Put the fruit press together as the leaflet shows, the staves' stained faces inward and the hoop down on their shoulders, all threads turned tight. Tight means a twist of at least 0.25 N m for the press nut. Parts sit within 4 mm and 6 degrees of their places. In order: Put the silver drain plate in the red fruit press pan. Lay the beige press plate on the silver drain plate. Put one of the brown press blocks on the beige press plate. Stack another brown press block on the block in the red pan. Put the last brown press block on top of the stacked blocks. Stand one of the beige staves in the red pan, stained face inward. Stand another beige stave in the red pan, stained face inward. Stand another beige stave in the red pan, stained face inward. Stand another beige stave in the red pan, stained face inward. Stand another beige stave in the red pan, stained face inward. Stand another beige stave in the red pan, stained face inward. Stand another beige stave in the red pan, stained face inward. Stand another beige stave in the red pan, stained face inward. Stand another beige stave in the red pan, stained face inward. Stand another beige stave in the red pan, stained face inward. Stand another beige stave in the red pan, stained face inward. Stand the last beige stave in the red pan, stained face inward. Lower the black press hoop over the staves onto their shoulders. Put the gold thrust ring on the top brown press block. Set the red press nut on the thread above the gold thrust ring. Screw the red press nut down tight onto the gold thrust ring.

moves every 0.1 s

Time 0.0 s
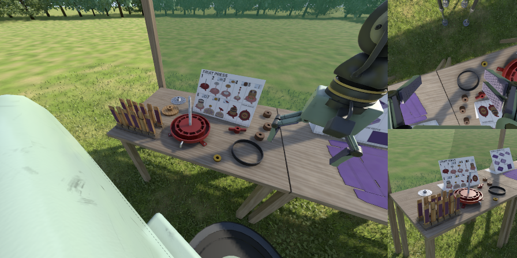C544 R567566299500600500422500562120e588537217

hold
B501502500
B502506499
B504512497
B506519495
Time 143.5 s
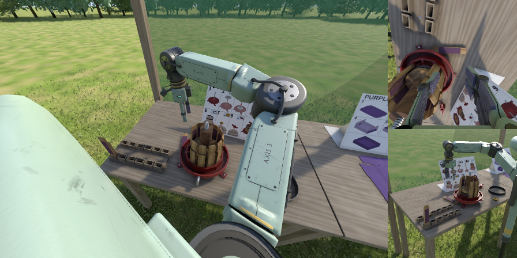C544 R491597374514599498503501600056e550544316

R497531515500544495500
R497531513499544496500
R497531511498544496500
R497532509498543496500
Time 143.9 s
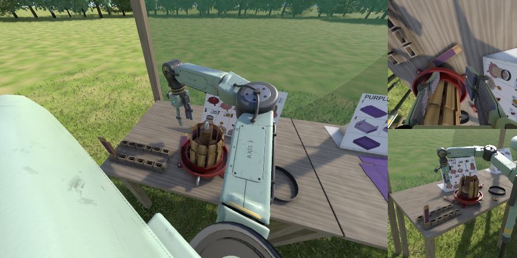C544 R490611380516598485567501574056e542549322

R497533507497544497500e486515510
R497533505497544498500
R497533503497543498500
R497533501496542498500
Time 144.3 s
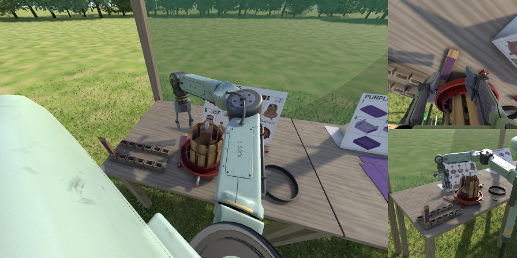C544 R489623382507596474596500528056e538556326

R497530499497533499500
R498526497498522500500
R499517497499510500500
hold
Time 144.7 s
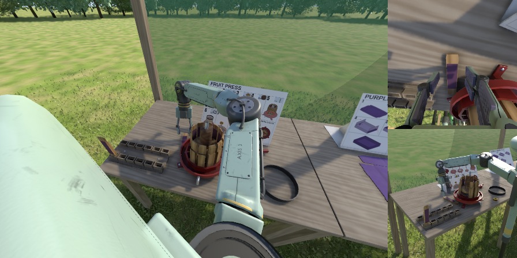C544 R488634381498595469600500493056e539562326

hold
hold
R501507498501500501486
R501514495
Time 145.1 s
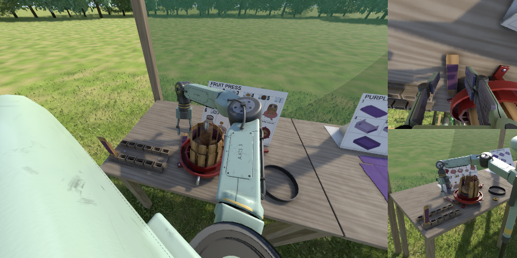C544 R488636381498595470600500493053e540563326

R501517494
R499514495
R499512496
R500509497
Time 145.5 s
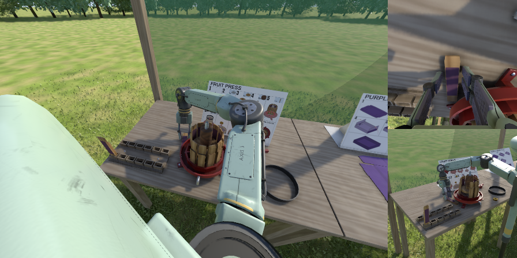C544 R488641379497595470600501494042e542565326

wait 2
R500500500
hold
R500501500500500500480
hold
